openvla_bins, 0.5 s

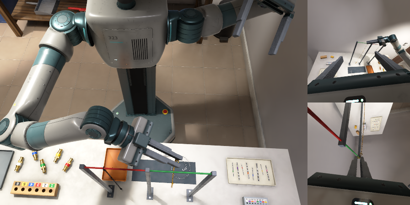R 67 173 684, 83 47 32, 33 -86 39, 12. L 305 -181 690, -35 94 5, -90 -32 -29, 128. Camera 1247, 0 -48 -88

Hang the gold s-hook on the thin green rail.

133 135 124 126 129 126 16 128 128 128 128 128 128 255
